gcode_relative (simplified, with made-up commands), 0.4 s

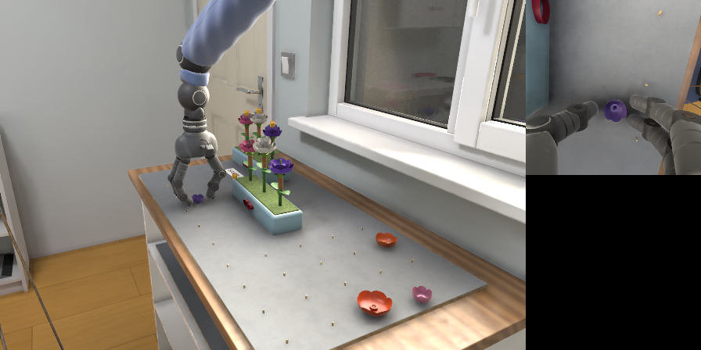R 591 39 35, 0 1 -100, -100 -3 0, 43, tips 0 -34 177, 15 33 178, -15 32 178. Base. Camera 261 -943 469, 44 83 -35, 88 -47 0

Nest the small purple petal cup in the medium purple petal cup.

G91 G1 X0.0 Y0.0 Z0.0 A0.0 B0.0 C0.0 S35.1
M100 (thumb) 0.0 4.8 0.1
M100 (index) 0.0 -5.1 0.1
M100 (middle) 0.0 -4.0 0.0
